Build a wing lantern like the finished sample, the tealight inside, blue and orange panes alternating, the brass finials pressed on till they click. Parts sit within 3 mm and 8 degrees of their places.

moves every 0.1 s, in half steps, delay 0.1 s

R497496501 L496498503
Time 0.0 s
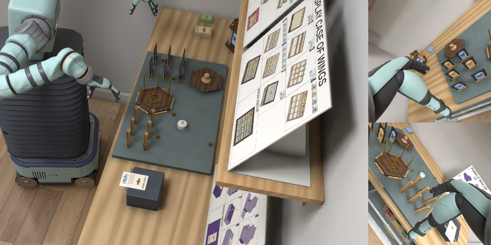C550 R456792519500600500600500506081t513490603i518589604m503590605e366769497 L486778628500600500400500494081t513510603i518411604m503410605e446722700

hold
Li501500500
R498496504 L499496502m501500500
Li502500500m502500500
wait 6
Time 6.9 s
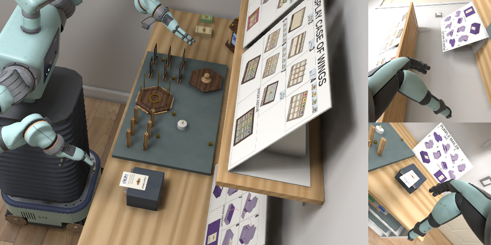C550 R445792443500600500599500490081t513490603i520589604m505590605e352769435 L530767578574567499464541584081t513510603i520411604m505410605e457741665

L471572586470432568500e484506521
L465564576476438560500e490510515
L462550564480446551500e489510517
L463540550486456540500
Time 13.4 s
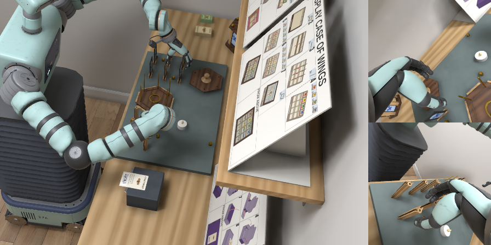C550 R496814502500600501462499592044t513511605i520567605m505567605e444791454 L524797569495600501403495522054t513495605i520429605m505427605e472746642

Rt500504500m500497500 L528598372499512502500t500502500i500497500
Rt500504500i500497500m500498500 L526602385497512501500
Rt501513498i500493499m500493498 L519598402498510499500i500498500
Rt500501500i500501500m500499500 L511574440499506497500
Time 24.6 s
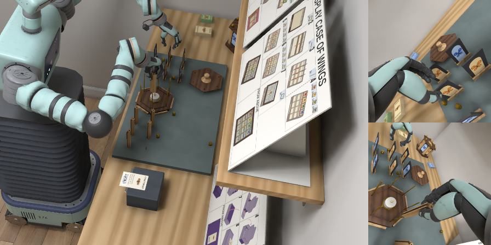C550 R500794551506600498584496555008t513528605i519545605m506553606e458772470 L516816625500600500401500516025t513480604i520443606m505442605e443751682

Li500502500m500501500
Lt500499500i500501500m500501500
Lt500498500i500501500m500501500
Lt500499500i500499500
R498500499 L499498497t500498500i500504500m500502500
R498514499 L501506498t500495500i500506500m500504500
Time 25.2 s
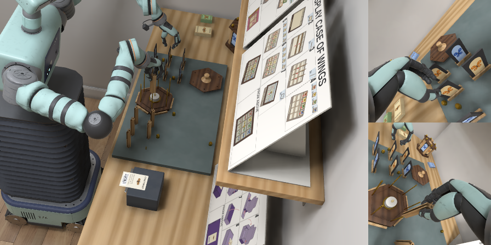C550 R500794551506600498584496555008t513528605i519545605m506553606e458772470 L516816625500600500401500516020t513477604i520445606m505444605e443752682

R499532497 L502516501500498500500i500506500m500504500
R498554499 L500524500t500495500i500507499m500504500
R496570498 L498528499t500496500i500506499m500504500
R496572498 L498522499t500496500i500506500m500504500
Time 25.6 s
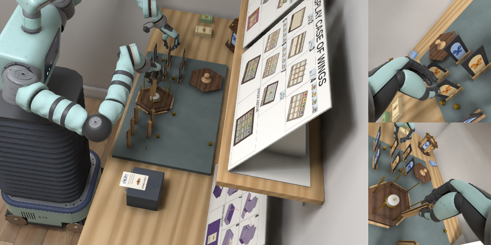C550 R500804551506600498584497554008t513528605i519545605m506553606e457780469 L516821625500600500401500515008t513472605i520453605m505449605e445754682

R496568498 L498514499t500496500i500504500m500505500
R496552498 Lt500495500m500505500
R496534498500500500500 Lt499500500i499501500m500505500
R498518499 L496498498m500505500
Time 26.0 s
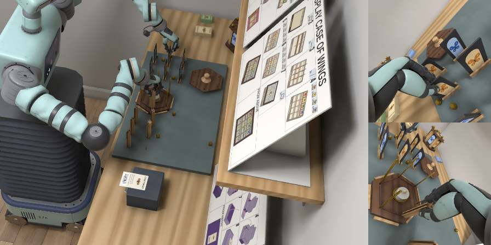C550 R500817551506600498584497555008t513528605i519545605m506553606e455788469 L516824626500600500401500515001t513469605i521456606m505454605e446755681

R498508499 Lt500496499i499503499m500500499
L498498499
Lt501494498i500503499
Lt501495499
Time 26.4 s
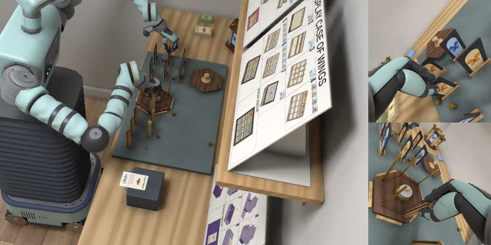C550 R500820551505600498584497555008t513528605i519545605m506553606e455789469 L516824626500600500401500515000t513469605i520456606m505455605e446755681

Lm500501500
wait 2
R498500499t499503499m500497499
Rt500501500i501500500m500499500
Rt500499500i500501500m500501500
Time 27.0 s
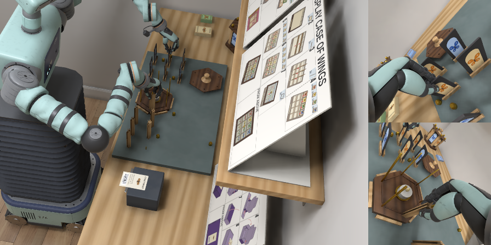C550 R500820551505600498584497555009t513528605i519545605m506553606e455789469 L516824626500600500401500515000t513468605i521456606m505455605e446755681

R496498500t500499500i500502500m500502500
Rt500498500i499503500m500502500
R497496501t500497500i500503500m500503500
Rt500495499i500507500m500505499
